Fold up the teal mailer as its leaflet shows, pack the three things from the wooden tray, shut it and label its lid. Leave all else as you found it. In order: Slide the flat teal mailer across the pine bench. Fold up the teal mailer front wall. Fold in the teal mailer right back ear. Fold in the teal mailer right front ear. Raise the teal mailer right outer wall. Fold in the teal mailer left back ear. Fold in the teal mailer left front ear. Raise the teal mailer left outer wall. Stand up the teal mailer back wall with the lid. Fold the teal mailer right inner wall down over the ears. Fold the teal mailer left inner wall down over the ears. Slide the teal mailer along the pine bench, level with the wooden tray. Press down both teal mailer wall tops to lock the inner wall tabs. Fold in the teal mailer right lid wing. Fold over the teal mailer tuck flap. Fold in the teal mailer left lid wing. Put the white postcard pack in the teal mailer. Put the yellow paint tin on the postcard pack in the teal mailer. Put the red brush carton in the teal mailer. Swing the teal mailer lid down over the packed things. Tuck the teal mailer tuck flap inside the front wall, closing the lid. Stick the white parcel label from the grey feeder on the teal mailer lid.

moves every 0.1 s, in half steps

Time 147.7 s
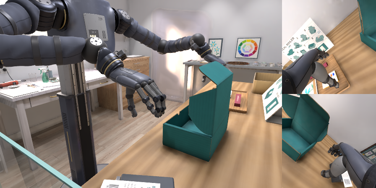C517 R501546358523597489587474458067t515506625i521588626m504588625r488588622l473590609e395500340 L589549459503600498419504558096t515510624i521396625m504396625r487395622l472401605e533509547

R500528500e500534497 L500528500e503536500
R499512501e500522497 L500512500e503522500
hold
hold
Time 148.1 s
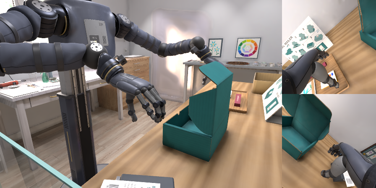C517 R501548359523597489587474458067t515506625i521588626m504588625r488588622l473590609e395505340 L589551459503600498419504558096t515510624i521396625m504396625r487395622l472401605e533514547

hold
R500502500
hold
Lt500503499i500496498m500498499
Lt499512495i500486493m500491496r500495497l499495497
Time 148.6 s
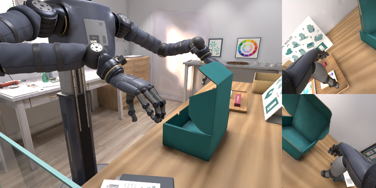C517 R501549359523597489587474458067t515506625i521588626m504588625r488588622l473590609e395505340 L589551459503600498419504558096t515511623i521395624m504395625r487395622l472400605e533514547

Lt499519489i500480487m500484491r500488493l499489493
Lt501521487i500481487m500482489r500479487l498481486
Lt499515488i500487489m500483488l497479483
Lt501508493i500492493m500488491l498486487
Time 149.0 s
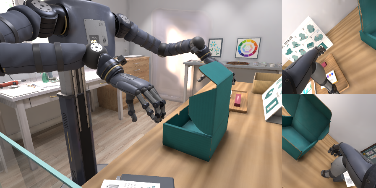C517 R501549359523597489587474458067t515506625i521588626m504588625r488588622l473590609e395505340 L589551459503600498419504558096t514534609i521373609m504374612r487375609l470381591e533514547

Lt500503496r500493494
Ll499496495
L503502506t500497503i500504504m500505504r500505504l501505505
L523506537500498500500t500489509i500512510m500512510r500512510l502512510
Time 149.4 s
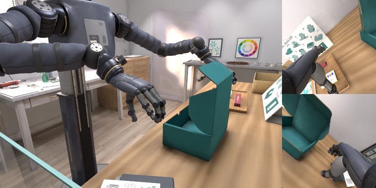C517 R501549358523597489587474458067t515506625i521588626m504588625r488588622l473590609e395505340 L590552461503600498419504558096t515534609i521372609m504372611r487374608l471382591e533514547

L547512569500496500500t500488510i500512510m500512510r500512509l501512510
L558516586500494500500t500489507i500513509m500512509r500512508l500505504
L559516588500494500500i500512507m500511507r500505504l499502501
L558514586500496500500t500496502i500506504m500506503r500504503
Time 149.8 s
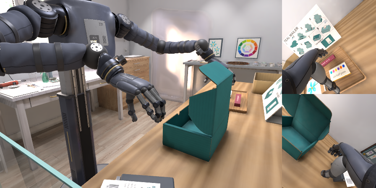C517 R501549359523597489587474458067t515506625i521588626m504588625r488588622l473590609e395505340 L602555479503600498416504555096t515522618i521388621m504388622r487386618l472394601e530510555

L558516586500496500500t500496502i500505503m500505503r500504502
L559514585499494499500t500494503m500502501r500504502
L558516586499494499500t500495501i500507502m500504501
L558516586500494500500t500502499i500501500m500501500
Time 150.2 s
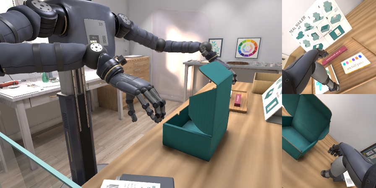C517 R501549359523597489587474458067t515506625i521588626m504588625r488588622l473590609e395505340 L615558498503600498414504551096t515515621i521394623m504392624r488390620l472396602e529507559

L558514586501494499500t500496501i500502500m500501500
L558514584501494499500t500485504i500506502m500504501
L552514578500494500500t501474505i500512503m500507501
L534508548i500510503
